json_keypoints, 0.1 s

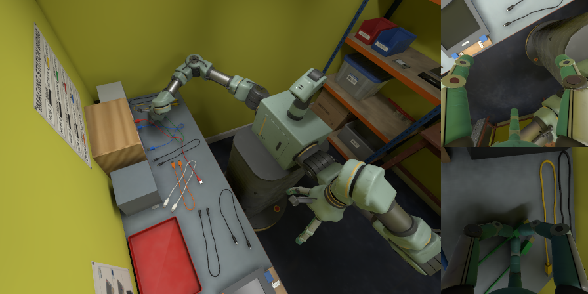R 493 -530 806, 11 -53 -84, -77 -58 27, 12, tips 0 -11 133, 14 8 133, -12 9 133. L 270 336 1125, 0 0 -100, 0 -100 0, 142, tips 0 82 147, 71 -41 147, -71 -41 147. Base. Camera 630 328 1714, -34 -45 -82, -86 49 9
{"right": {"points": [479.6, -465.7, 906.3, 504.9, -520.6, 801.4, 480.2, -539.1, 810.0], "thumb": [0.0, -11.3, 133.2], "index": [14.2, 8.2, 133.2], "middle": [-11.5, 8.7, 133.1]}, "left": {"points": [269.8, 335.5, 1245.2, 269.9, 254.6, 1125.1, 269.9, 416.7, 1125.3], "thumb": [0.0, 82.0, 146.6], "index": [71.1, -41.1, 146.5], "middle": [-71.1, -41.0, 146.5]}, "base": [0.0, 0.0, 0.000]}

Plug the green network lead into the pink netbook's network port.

{"right": {"points": [478.6, -467.6, 902.3, 499.1, -525.8, 798.9, 483.7, -537.4, 804.3], "thumb": [0.0, -9.2, 130.5], "index": [7.7, 4.7, 129.5], "middle": [-7.0, 4.2, 129.4]}, "left": {"points": [269.9, 334.6, 1245.5, 270.1, 253.9, 1125.2, 270.0, 416.0, 1125.7]}, "base": [0.1, 0.0, 0.000]}
